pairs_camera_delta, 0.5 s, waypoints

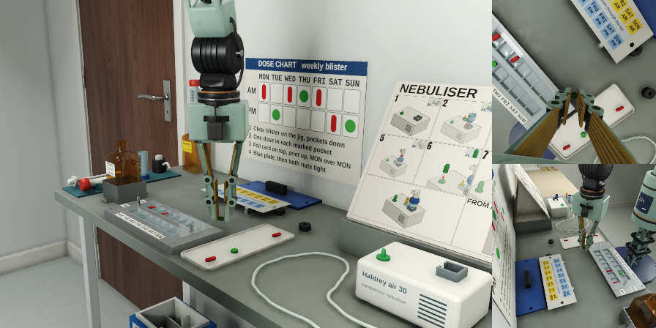R -55 101 1051, 1 97 25, 100 2 -9, 14. Camera 408, 0 -97 -24

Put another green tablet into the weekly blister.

position x=-104 y=-14 z=+44 rotation rx=+0.2 ry=+33.7 rz=+9.3 grip=-1
